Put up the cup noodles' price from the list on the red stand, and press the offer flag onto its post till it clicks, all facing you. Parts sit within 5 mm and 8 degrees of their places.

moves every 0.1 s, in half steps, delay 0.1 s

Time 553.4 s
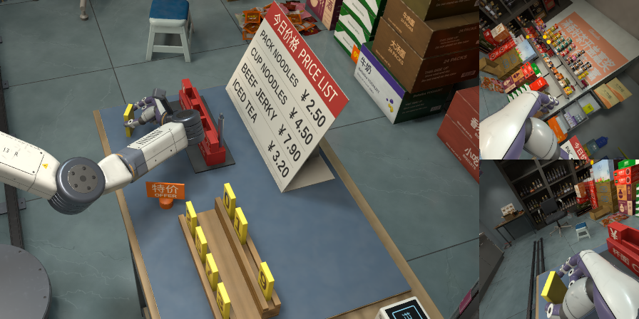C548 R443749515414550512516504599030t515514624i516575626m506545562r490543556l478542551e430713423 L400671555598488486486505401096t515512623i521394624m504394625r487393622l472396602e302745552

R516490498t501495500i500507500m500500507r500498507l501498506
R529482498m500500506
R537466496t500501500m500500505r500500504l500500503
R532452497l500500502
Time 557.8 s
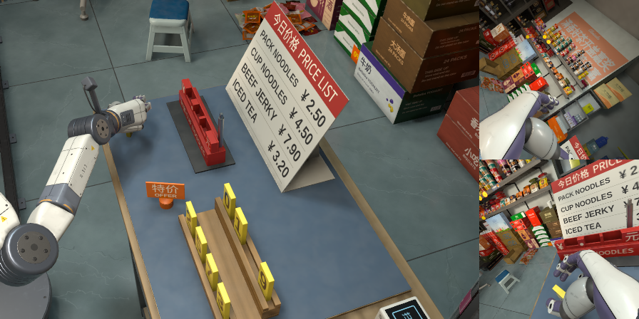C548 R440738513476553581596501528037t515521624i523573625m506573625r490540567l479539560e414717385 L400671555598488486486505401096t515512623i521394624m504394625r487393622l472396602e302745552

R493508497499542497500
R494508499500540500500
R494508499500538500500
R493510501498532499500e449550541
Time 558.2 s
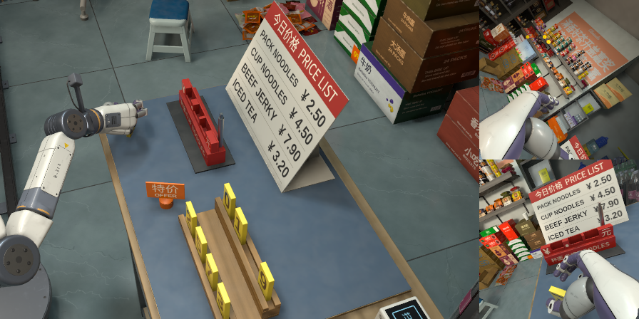C548 R440739512500553585600501500037t515521624i523573625m506573625r490540567l479539560e400733391 L400671555598488486486505401096t515512623i521394624m504394625r487393622l472396602e302745552

R496510500499526497500e461536533
R497508501500516500500
R497506501500506500500
R499502502
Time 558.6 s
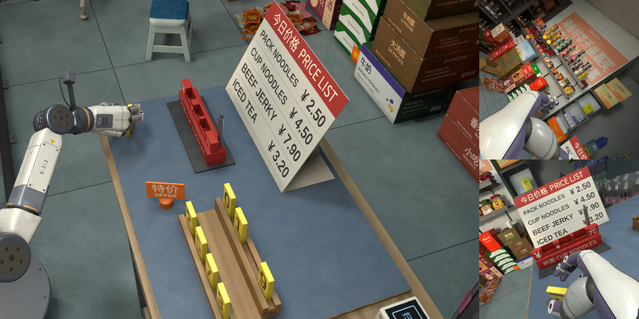C548 R439741512513553584599500484037t515521624i523573625m506573625r490540567l479539560e392740398 L400671555598488486486505401096t515512623i521394624m504394625r487393622l472396602e302745552

hold
hold
R502518501t500505500i500495500m500495500
R504536500
R505544498t500505500i500495500m500495500
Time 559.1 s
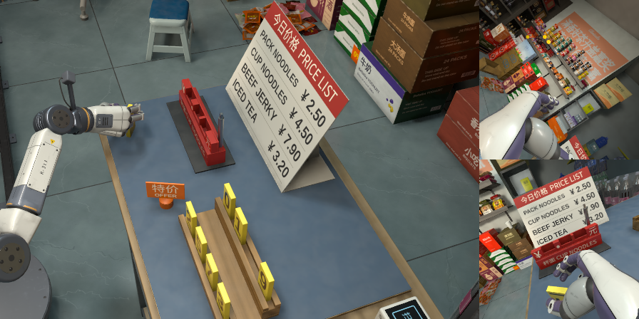C548 R439742512514553584599500484035t515522624i524572625m506572626r490540567l479539560e391741398 L400671555598488486486505401096t515512623i521394624m504394625r487393622l472396602e303745552

R503538499t500504500i500495500m500495500
R500530500t500504500i500495500m500495500
R498524499t500504500i500495500m500494500
R498514499t500504500i500495500m500494500
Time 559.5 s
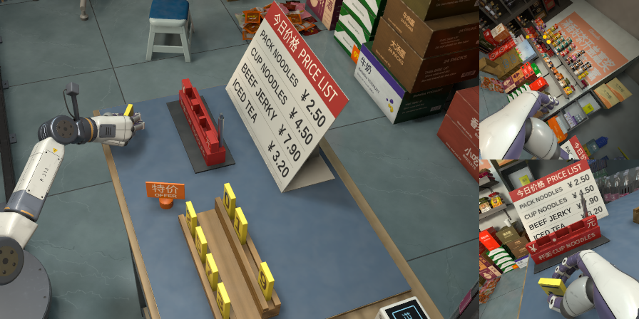C548 R440750512513553584599500484022t515528624i524565625m506565626r490540567l479539560e388742397 L400671555598488486486505401096t515512623i521394624m504394625r487393622l472396602e303745552

Rt499504500i500495500m500494500
Rt499505500i500495500m500494500
Rt500505500i500495500m500494500
Rt500500499i500495500m500499499
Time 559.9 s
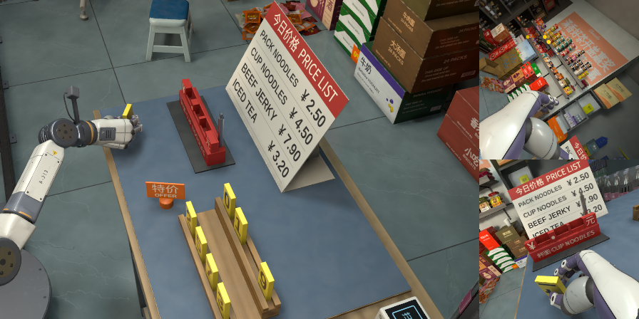C548 R440752512513553584599500484011t515532625i524558625m506558626r490540567l479539560e387742397 L400671555598488486486505401096t515512623i521394624m504394625r487393622l472396602e303745552

Rt500506498i500498499m500496498r500500499
Rt501518494i499494497m500492496r500500497l500500498
Rt503528490i498490496m499487494l501500497
Rt503529488i497487495m499486493r500500497
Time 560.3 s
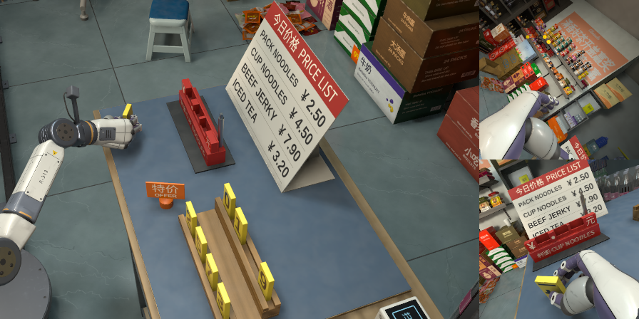C548 R440752512513553584599500484008t515533624i524556625m506556626r490540565l478539559e387742397 L400671555598488486486505401096t515512623i521394624m504394625r487393622l472396602e303745552

R500498500m499485492r500500497l501501497
R500486500i497486494r500500497e511494500
R500472500r500500497l500500498e520492500
R502464501492496499500r500500497l500500498e531488503
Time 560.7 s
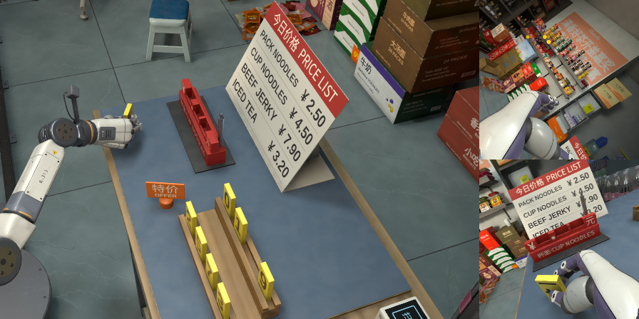C548 R440751512513553584599500484006t515535624i524556625m508556626r490540561l479540555e388742397 L400671555598488486486505401096t515512623i521394624m504394625r487393622l472396602e302745552

R501464503485492495500e541484507
R501472503475488491500r500501497l500501498e551476509
R500486504468486488500
R502494505464482488500
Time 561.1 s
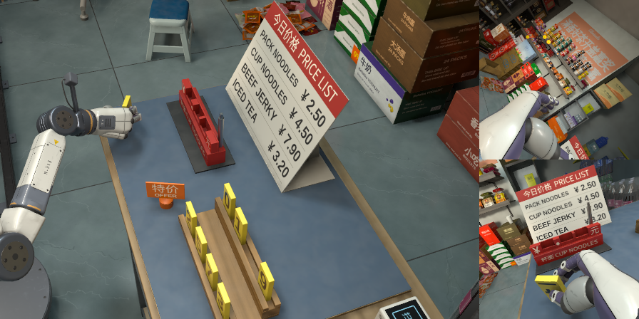C548 R440744512511561579599496489006t515535624i524556625m508556626r490540558l479540553e395739398 L400671555598488486486505401096t515512623i521394624m504394625r487393622l472396602e303745552

R501496507464482488500t504527488r500501499l500501499
R499496506465482489500
R499498506465482489500
R499498506464482488500r499501499
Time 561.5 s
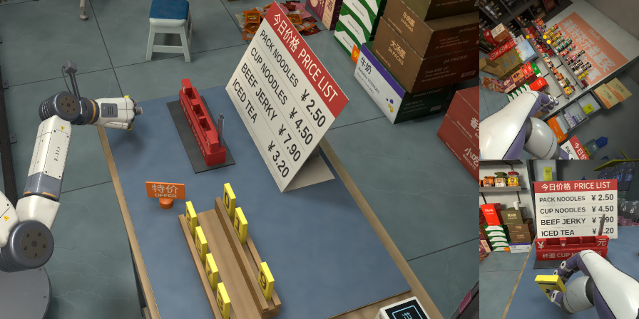C548 R440744513508578562599486504006t516535624i524556625m508556626r490542557l478541552e405734402 L400671555598488486486505401096t515512623i521394624m504394625r487393622l472396602e302745552

R499500506464484487500
R499502508464484488500e537478531
R499502506465482489500e534478532
R499500506465482489500
